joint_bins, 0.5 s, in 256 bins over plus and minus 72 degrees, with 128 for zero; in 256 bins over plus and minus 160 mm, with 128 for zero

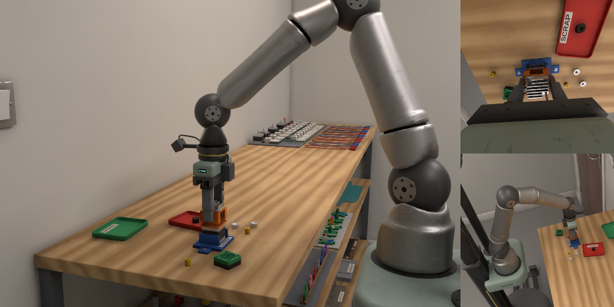R joints 29 19 42 119 -18 48 24, 458 55 74, 0 0 -100, -1 -100 0, 47. Torso joints 432. Camera 59 998 414, 35 -92 -20, -93 -36 0

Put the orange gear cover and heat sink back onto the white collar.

127 129 127 129 127 126 129 144 128
